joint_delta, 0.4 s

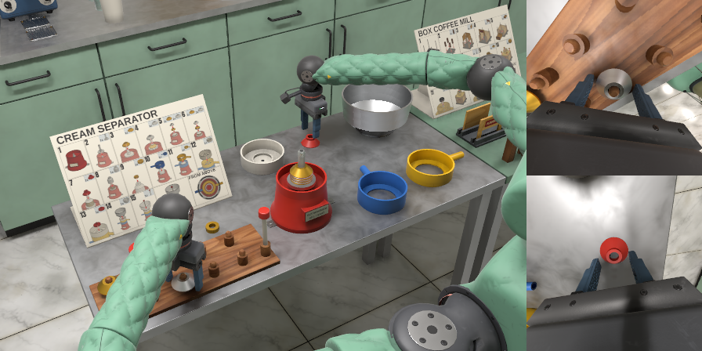R joints 103 20 -112 64 -71 80 -53, 992 -108 51, 0 0 -100, 100 5 0, 50. L joints 93 80 -91 120 -89 91 -11, 614 482 33, 0 0 -100, -78 -63 0, 70. Torso joints 461. Base. Camera -320 736 1046, 71 -36 -60, -48 -88 -3

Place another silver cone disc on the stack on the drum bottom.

L500501501501497498501478 B500500500
